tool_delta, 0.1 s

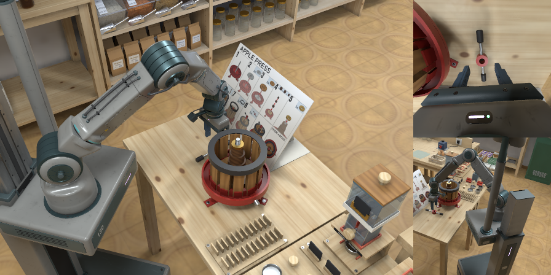R 22 1079 1105, 0 100 0, -62 0 79, 58. Base. Camera 1936, 0 70 72, 100 0 0

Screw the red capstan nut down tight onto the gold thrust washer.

R500500515500500501500 B500500500
